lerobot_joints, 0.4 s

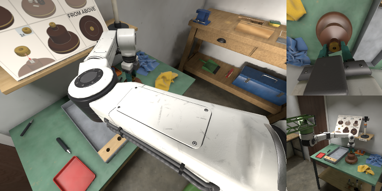R joints -26 77 91 65 -79 -84 115, 905 -107 169, 0 0 -100, -43 90 0, 43. Torso joints 519. Base. Head -40 53. Camera 499 147 632, 46 -38 -80, -64 -77 0
{"j1.pos": -25.7, "j2.pos": 77.2, "j3.pos": 91.1, "j4.pos": 64.6, "j5.pos": -78.9, "j6.pos": -83.7, "j7.pos": 114.6, "grip.pos": 46, "t1.pos": 519.4, "forward.pos": 0.0, "left.pos": 0.0, "turn_left.pos": 0.0, "pan.pos": -40.0, "tilt.pos": 53.4}

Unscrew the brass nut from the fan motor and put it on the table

{"j1.pos": -25.8, "j2.pos": 76.3, "j3.pos": 89.7, "j4.pos": 64.7, "j5.pos": -77.5, "j6.pos": -84.5, "j7.pos": 89.0, "grip.pos": 18, "t1.pos": 520.5, "forward.pos": 0.0, "left.pos": 0.0, "turn_left.pos": 0.0, "pan.pos": -40.0, "tilt.pos": 53.4}
